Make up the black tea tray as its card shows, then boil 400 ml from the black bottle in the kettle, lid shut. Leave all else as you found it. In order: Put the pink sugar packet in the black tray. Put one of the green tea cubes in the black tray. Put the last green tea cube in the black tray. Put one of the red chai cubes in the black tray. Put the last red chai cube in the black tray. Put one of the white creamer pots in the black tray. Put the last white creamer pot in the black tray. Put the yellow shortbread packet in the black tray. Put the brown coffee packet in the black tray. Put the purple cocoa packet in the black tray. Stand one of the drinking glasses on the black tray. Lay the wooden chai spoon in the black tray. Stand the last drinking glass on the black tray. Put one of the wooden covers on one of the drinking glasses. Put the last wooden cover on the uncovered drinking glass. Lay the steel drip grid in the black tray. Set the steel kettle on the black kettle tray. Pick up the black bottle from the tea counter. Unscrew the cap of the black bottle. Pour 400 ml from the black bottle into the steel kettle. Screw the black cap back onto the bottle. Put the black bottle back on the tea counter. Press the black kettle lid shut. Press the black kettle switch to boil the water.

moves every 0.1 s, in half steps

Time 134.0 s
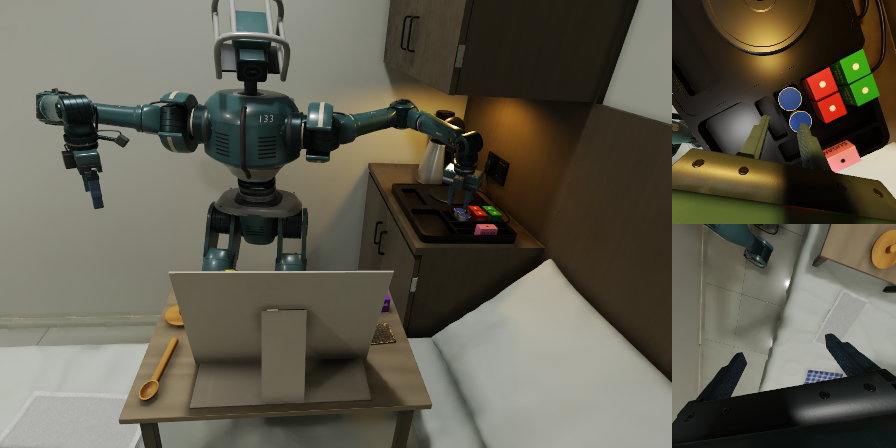C527 R356611487500600500558500419110e309570543 L606628549510598516583501445040e561571604

L422502399494564508540
L411502397494566510540
L402504404497566511540e524512458
L396504411497562511540e525518454
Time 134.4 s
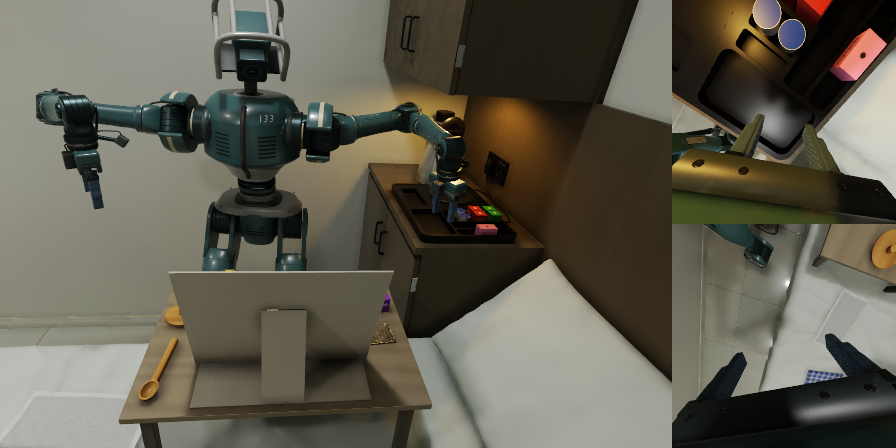C527 R356611487500600500558500419110e309571543 L586629526509599507544502410058e566572596

L391504417497558511500e526514441
L388506422499554511500e527514431
L383508425501554510500
L384506427500552508500
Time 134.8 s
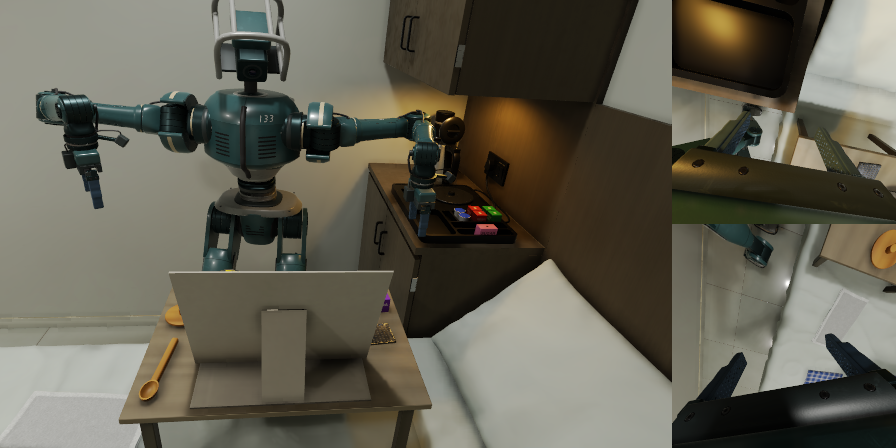C527 R356611487500600500558500419110e309570543 L563630509505600503504503400089e572575582

L381508432500552508500
L379508434501550510500
L378508437503548510500
L378508437502548508500
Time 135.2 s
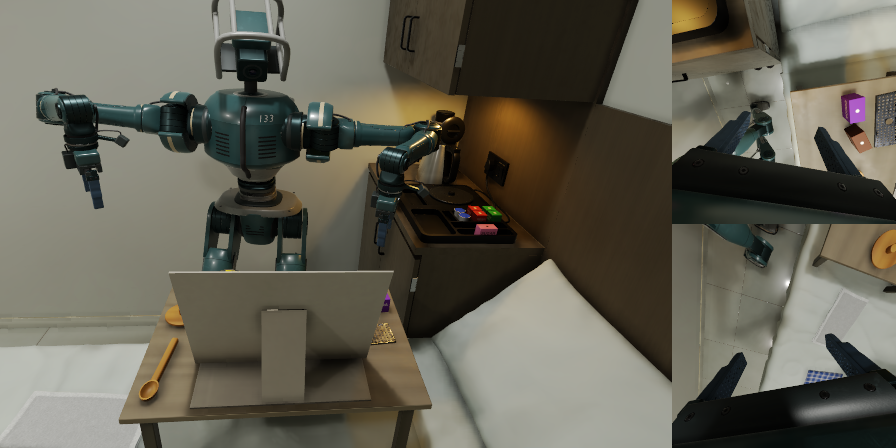C527 R356611487500600500558500419110e309570543 L538631495500600503467503406089e575579559

L379508441502548508500
L376508444503550510500
L375510448504550509500e455518369
L374512452504550507500e442516373
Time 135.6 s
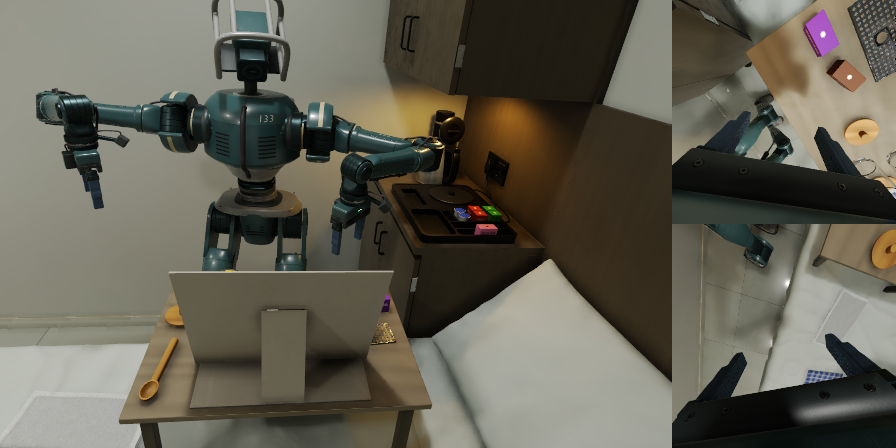C527 R356611487500600500558500419110e309571543 L512633484496600507436503424089e569584531

L373510457503550505500
L369512464504552507500
L369516472506552507500
L369516481506554507500
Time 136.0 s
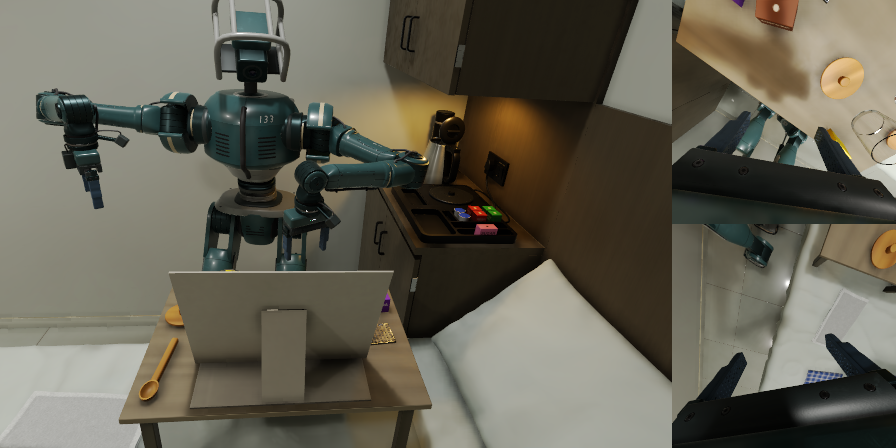C527 R356611487500600500558500419110e309571543 L488635476496599511414502448089e552588506

L365518490505554505500
L368520500507552504500
L375522506507550504500
L388522507505546503500
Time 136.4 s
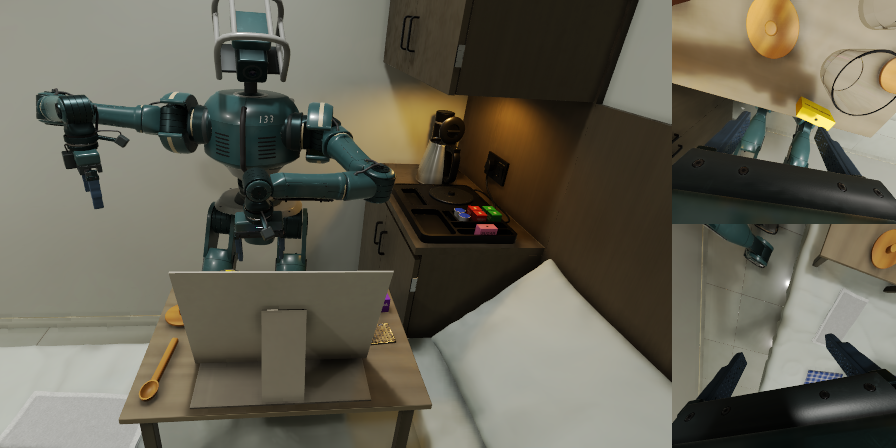C527 R356611487500600500558500419110e309571543 L460639475498598518401501485089e528592491

L415522506504536501500
L449524503502522501500
L478520502
L494510500501502502500
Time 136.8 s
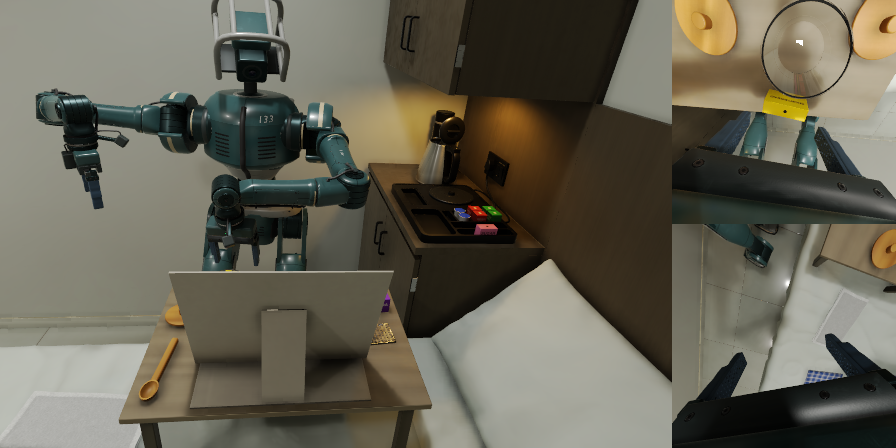C527 R356611487500600500558500419110e309571543 L444644476502598521400500508089e515594487

hold
hold
hold
hold
L500506500
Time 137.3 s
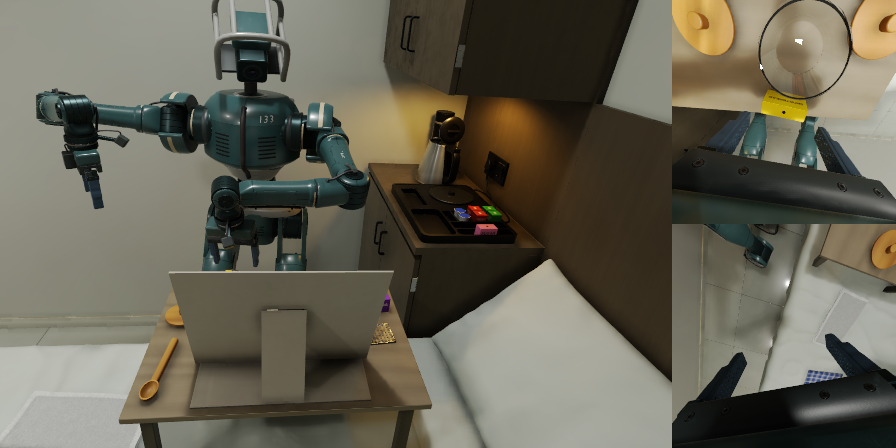C527 R356611487500600500558500419110e309571543 L444644476502598521400500508089e515594487

L502512499
L502524501500502500500
L502532501
L502536499500502500500
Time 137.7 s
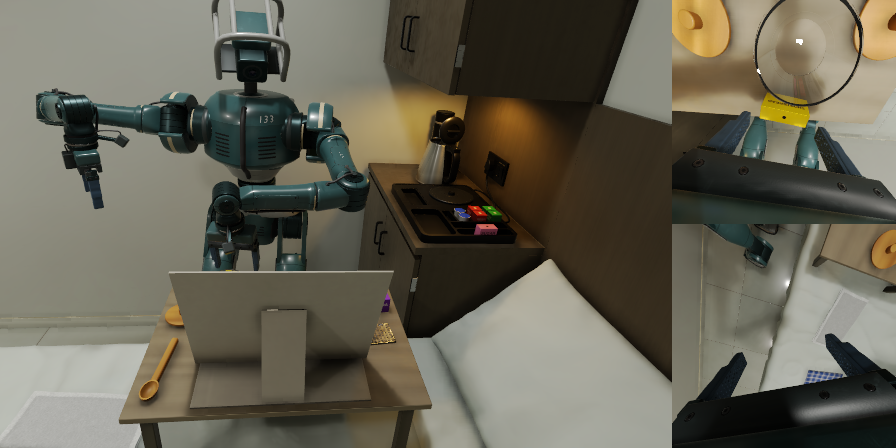C527 R356611487500600500558500419110e309571543 L445649476502598521400500509089e515596487

L502536499500502500491
L500528500
L500518500
L500508500
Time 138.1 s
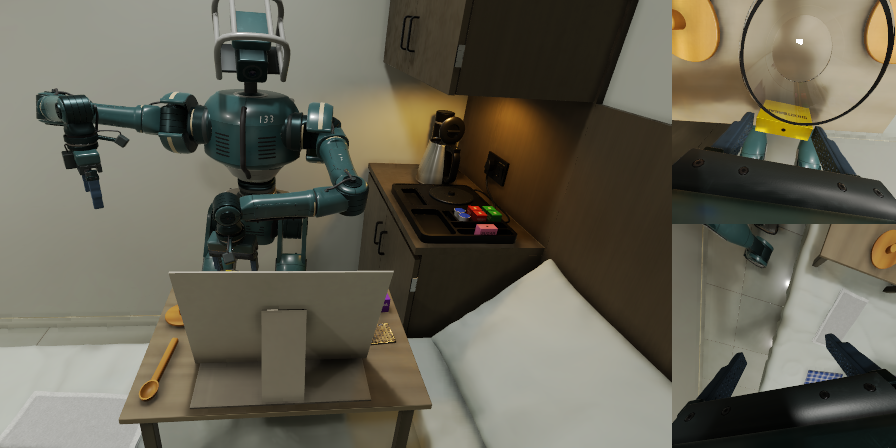C527 R356611487500600500558500419110e309571543 L445655475502598521400500510080e515599488

hold
hold
hold
L500498500500500500490
hold
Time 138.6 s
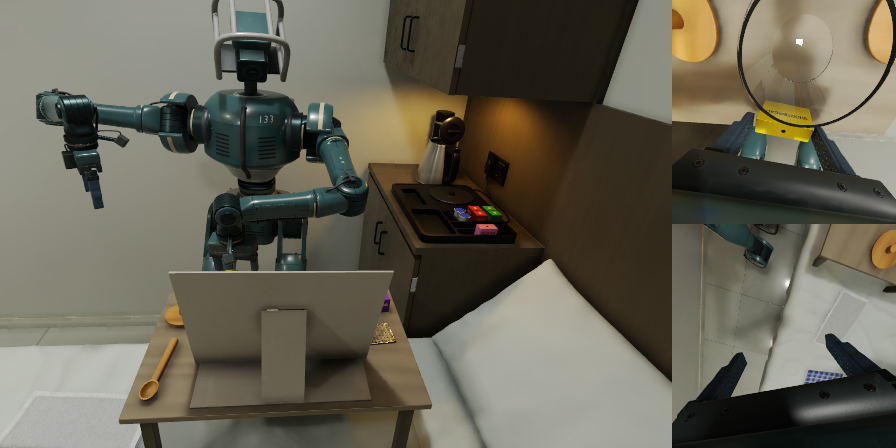C527 R356611487500600500558500419110e309571543 L445655476502598521400500510076e515599488

hold
hold
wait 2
L500486500
L502468499500498500500
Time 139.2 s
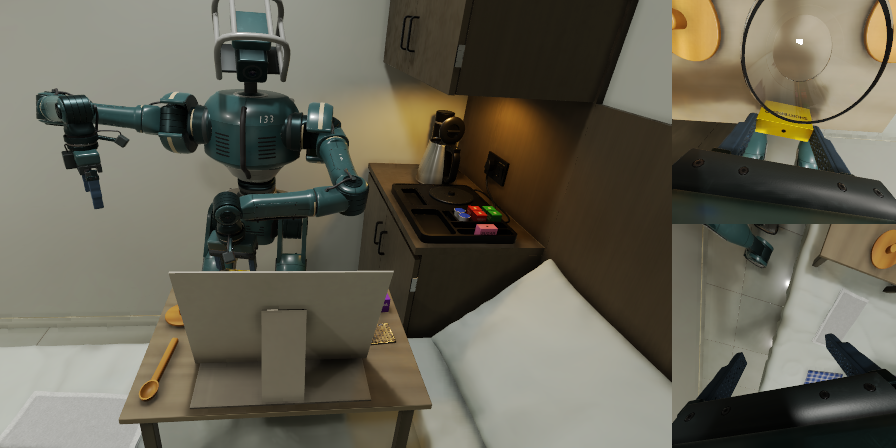C527 R356611487500600500558500419110e309571543 L445653476502598521400500509071e515599488

L510444499500496500500
L527432501500490500500
L561434503500480500500
L590446505500470500500
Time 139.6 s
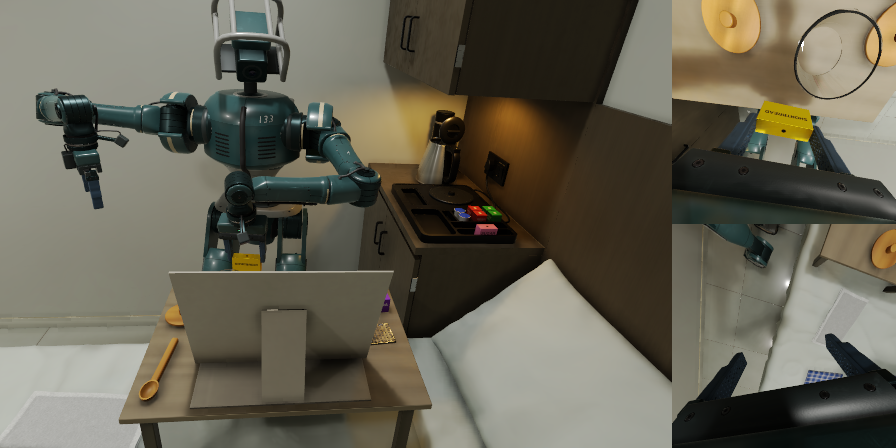C527 R355611487500600500558500419110e309571543 L454640476500598521400500499071e522593488

L616452507500462500500
L623458511500460500500
L629462518502460499500
L626464525502460499500e607472586
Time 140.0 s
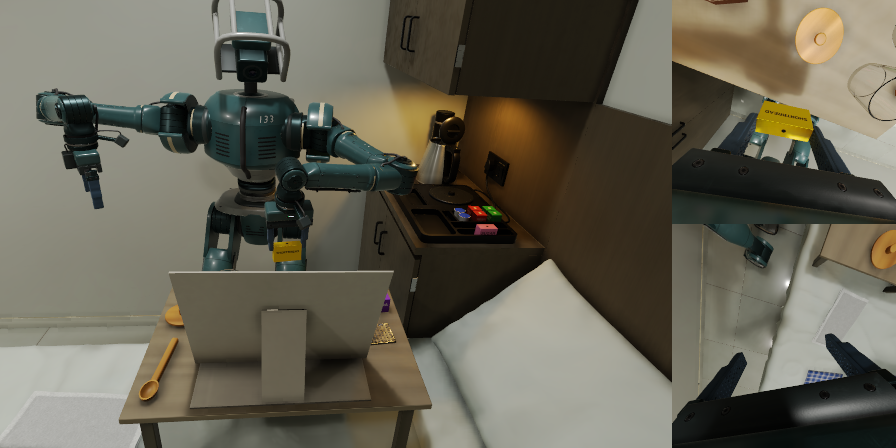C527 R356611487500600500558500419110e309571543 L480631479493598520404499471071e546589501

L627468533501460498500
L624472540501460498500
L624476546500462500500
L623478550500464500500
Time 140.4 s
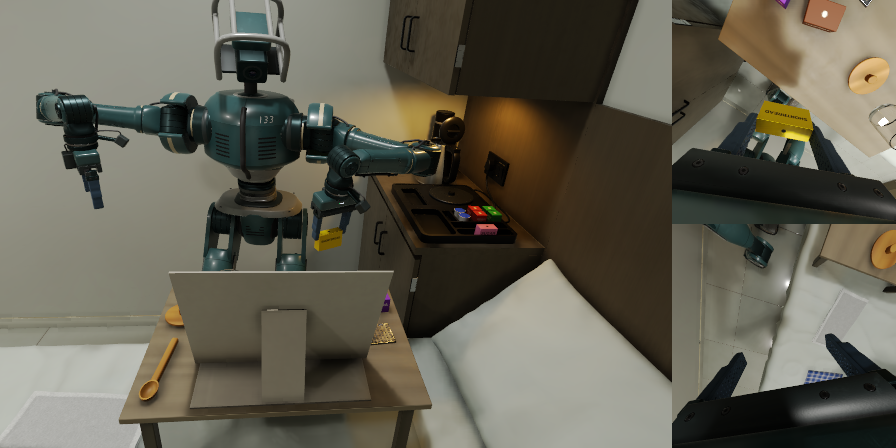C527 R356611487500600500558500419110e309571543 L502626487489598517415499447071e566584525

L618480554502466499500
L609482552502468499500
L588486545502474499500
L567490534502480499500
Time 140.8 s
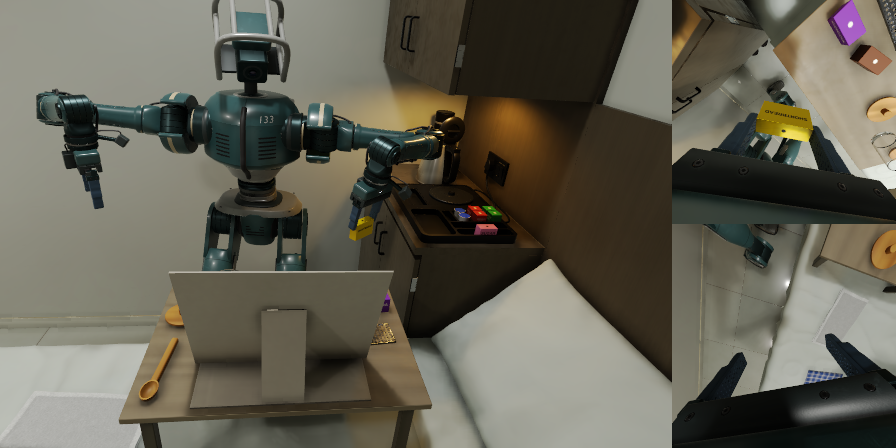C527 R356611487500600500558500419110e309571543 L526622498485598514430499428071e574580551

L555494527501484498500
L553494528499484498500
L570490539500480500500
L592488552500472500500
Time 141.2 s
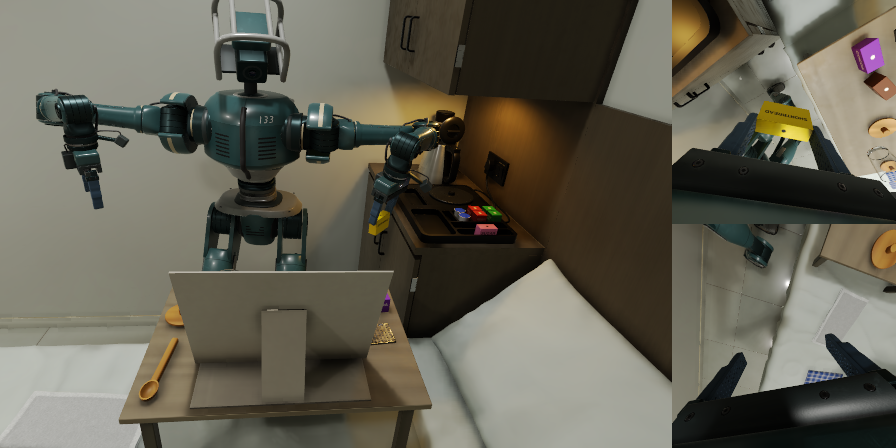C527 R356611486500600500558500419110e309571543 L540620506483598512441500419071e575578566

L607488563502468499500e484488605
L613488568502466499500e477494603
L613488570500464500500e471486594
L612490574499464498500e467474585
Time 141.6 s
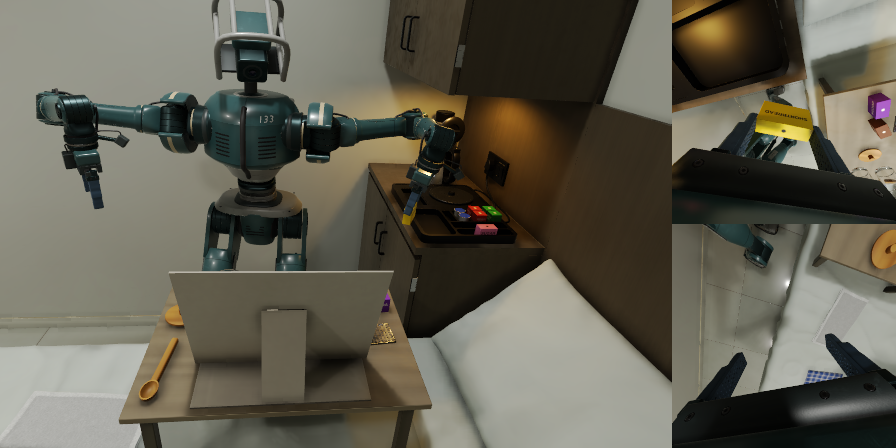C527 R356611487500600500558500419110e309571543 L564618520480598507464499407071e570575588

L609490577501464498500e464454569
L610492579501464498500e467456554
L606494582501462498500e470474545
L603498585499462498500e477492537
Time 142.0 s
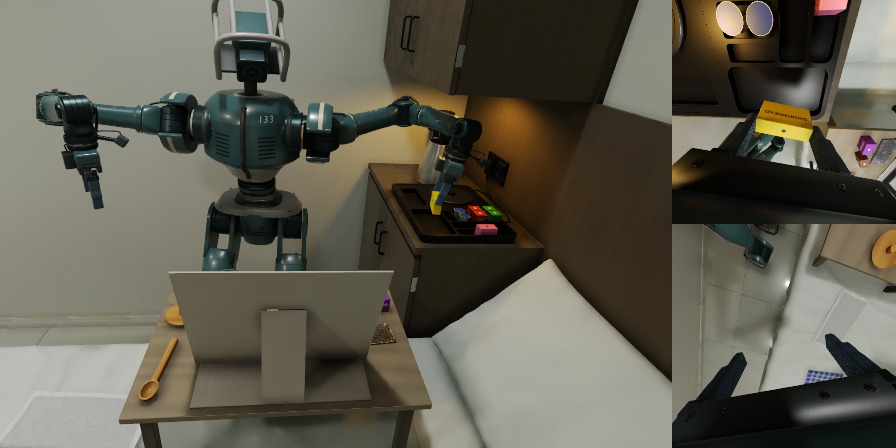C527 R356611487500600500558500419110e309571543 L584617535479598503487500401071e563567601

L591502579500466500500e482498527
L578506568502472499500e490500515
L554514548502480499500
L529518525501488498500
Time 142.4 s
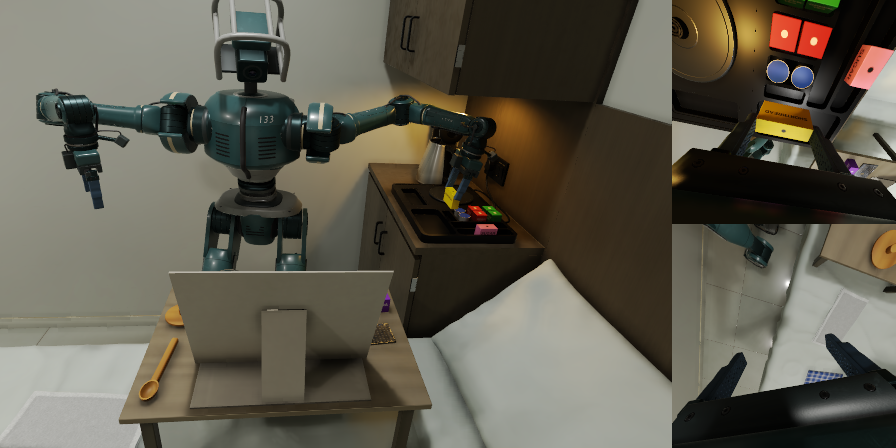C527 R356611487500600500558500419110e309571543 L600618549479598498508500400071e560567605

L511514510
hold
hold
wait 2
L500506500
